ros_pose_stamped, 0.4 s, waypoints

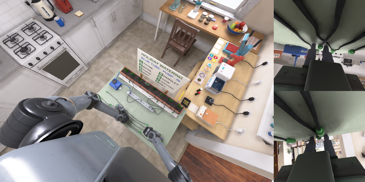R 199 -262 901, 4 -79 -61, 100 6 0, 25. L 200 290 900, 22 75 -62, -96 29 0, 21. Base. Camera 202 31 1891, 25 19 -95, 60 -80 0
right_pose: {position: {x: 0.1994, y: -0.2621, z: 0.9006}, orientation: {x: 0.617, y: 0.653, z: -0.302, w: 0.319}}
right_gripper: {position: 0.0253}
left_pose: {position: {x: 0.1996, y: 0.2895, z: 0.9001}, orientation: {x: -0.538, y: 0.721, z: 0.261, w: 0.350}}
left_gripper: {position: 0.0213}
base: {forward: 0.0000, left: 0.0000, turn_left: 0.000}

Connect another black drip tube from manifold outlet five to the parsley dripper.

right_pose: {position: {x: 0.1992, y: -0.2613, z: 0.8975}, orientation: {x: 0.617, y: 0.653, z: -0.302, w: 0.319}}
left_pose: {position: {x: 0.1994, y: 0.2883, z: 0.8965}, orientation: {x: -0.538, y: 0.721, z: 0.261, w: 0.351}}
base: {forward: 0.0000, left: 0.0001, turn_left: 0.000}
